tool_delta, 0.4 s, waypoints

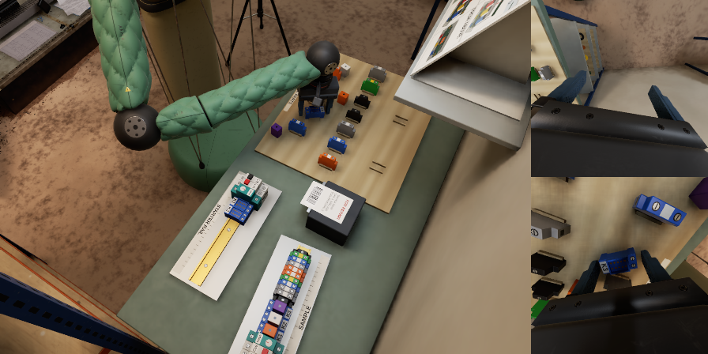R 152 921 771, 0 100 0, -100 0 -8, 73. L 485 700 1214, 0 100 0, 74 0 67, 110. Base. Camera 953, 0 86 50, 100 0 0

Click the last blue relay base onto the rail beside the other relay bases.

R499499500500500500476 L500500500
